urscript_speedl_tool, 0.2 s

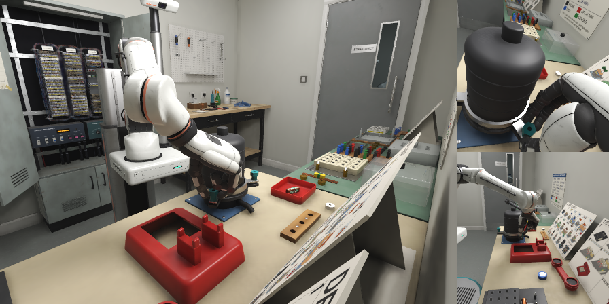R -38 273 562, -8 96 25, 95 0 32, 21, tips 21 45 176, 33 88 178, 9 87 178, -14 57 93, -30 56 85. Base. Camera 361, 0 29 96, 100 -1 0

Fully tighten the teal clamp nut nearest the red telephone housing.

speedl(in_tool([0.002, -0.002, 0.000, -0.32, -0.01, 1.17]), a=5)
rq_move(255)
set_thumb([0.009, 0.111, -0.041])
set_index([-0.009, -0.056, -0.018])
set_middle([-0.006, -0.051, -0.022])
set_ring([0.000, 0.000, -0.016])
set_little([0.004, 0.000, -0.015])
set_base([0.000, 0.000, 0.00])
